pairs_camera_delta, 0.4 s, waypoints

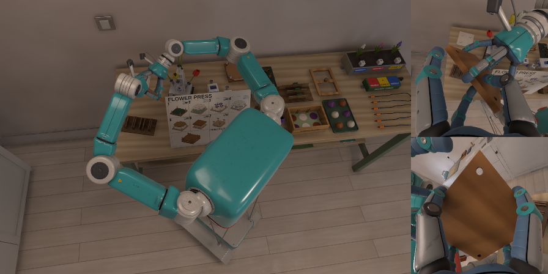R -258 -207 1222, -59 80 11, 34 13 93, 126, tips 0 -74 121, 74 0 121, 0 75 121, -74 0 121. L -262 -204 1155, -1 -16 99, 57 -81 -12, 18, tips 0 16 122, 79 0 120, 0 -16 122, -79 0 120. Base. Camera 1390, 4 -45 -89

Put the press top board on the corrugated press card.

R: position x=+0 y=+0 z=+0 grip=-6 thumb thumb_x=+0 thumb_y=+25 thumb_z=+6 index index_x=-41 index_y=-1 index_z=+6 middle middle_x=+0 middle_y=-41 middle_z=+6 ring ring_x=+41 ring_y=-1 ring_z=+6 | L: position x=+0 y=+1 z=-7 grip=+5 thumb thumb_x=+0 thumb_y=+2 thumb_z=+1 index index_x=+16 index_y=+0 index_z=-10 middle middle_x=+0 middle_y=-3 middle_z=+1 ring ring_x=-16 ring_y=+0 ring_z=-10 | base forward=+0 left=+0 turn_left=+0.0
